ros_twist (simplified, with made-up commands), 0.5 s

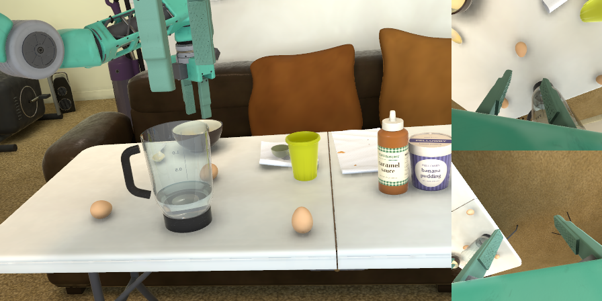R 470 76 427, 0 0 -100, 0 -100 0, 104. L 212 686 184, 0 -1 -100, 83 -56 1, 55. Base. Camera 698 -428 530, -34 88 -34, 94 32 -11

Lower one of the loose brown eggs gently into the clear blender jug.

right_twist: {linear: {x: 0.000, y: 0.000, z: 0.000}, angular: {x: 0.00, y: 0.00, z: 0.00}}
right_gripper: {position: 0.104}
left_twist: {linear: {x: -0.017, y: 0.053, z: -0.151}, angular: {x: 0.00, y: 0.00, z: 0.46}}
left_gripper: {position: 0.055}
cmd_vel: {linear: {x: 0.000, y: 0.000}, angular: {z: 0.000}}
